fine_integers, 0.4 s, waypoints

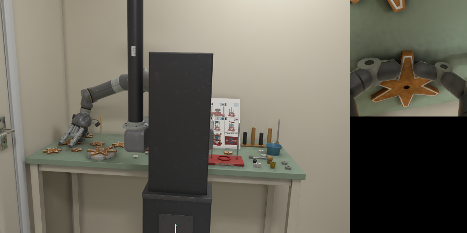R 516 637 8, -11 24 -96, -98 11 14, 15, tips 0 -22 158, 30 123 159, 0 16 161, -30 118 163. Base. Camera -1032 -82 491, 98 10 -19, 11 -99 2
51590,63705,756,-20105,22859,3948,1498,0,-2211,15771,3034,12284,15875,0,1617,16072,-3034,11767,16306,0,0,0

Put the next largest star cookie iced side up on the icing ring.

51087,63237,2753,-19991,22917,3983,6,0,-1142,15231,3034,10831,16982,0,-202,15014,-3034,10719,17047,3,0,5
